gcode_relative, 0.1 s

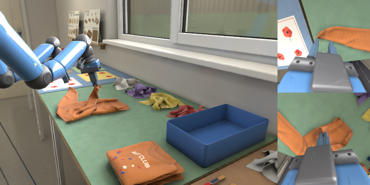R 551 97 885, 24 0 -97, 77 -61 19, 4. L 467 349 862, 25 0 -97, -41 -91 -11, 34. Base. Camera 140 -965 1209, 51 80 -32, 84 -54 0

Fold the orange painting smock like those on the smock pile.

T1 G91 G1 X2.9 Y-7.7 Z1.0 A-0.9 B0.4 C1.7 S1.5
